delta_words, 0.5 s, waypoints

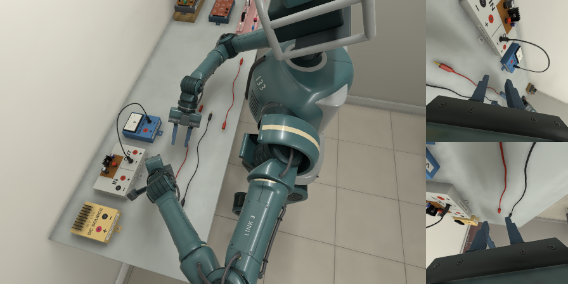R -165 794 469, -27 70 -66, 95 29 -7, 36. L -232 759 362, -31 68 66, -19 -73 65, 35. Base. Camera 909, -5 86 51, 100 5 0

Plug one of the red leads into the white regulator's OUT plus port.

R left 34 down 56 near 119 tipnear 11 cw 9 tipright 16 L right 2 down 1 near 87 tipaway 4 cw 1 tipright 12 B500500500
